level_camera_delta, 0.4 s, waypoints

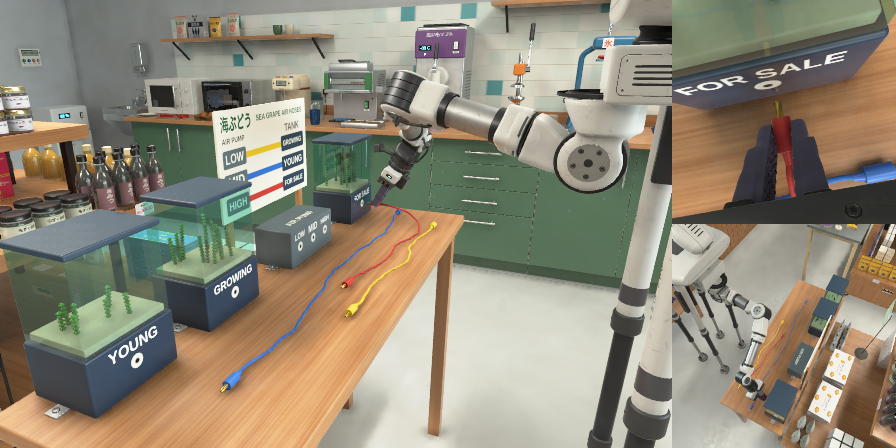R 118 404 1394, -45 87 21, 41 0 91, 13. Base. Camera 459, 0 32 95, 100 1 0

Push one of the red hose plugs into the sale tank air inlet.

R489502500500500500487 B500500500
